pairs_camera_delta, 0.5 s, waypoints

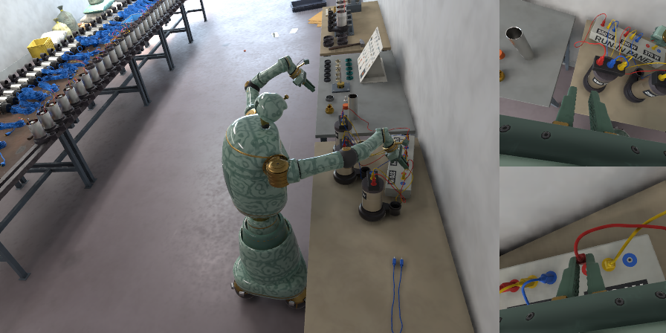R 784 -5 1955, 66 70 28, -36 62 -69, 12. L 351 -435 2170, 75 57 33, -14 62 -77, 20. Base. Camera 1428, -17 -78 -61

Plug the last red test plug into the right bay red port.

R: position x=-10 y=+9 z=+10 grip=-12 | L: position x=+0 y=+0 z=+0 | base forward=+0 left=+0 turn_left=+0.0
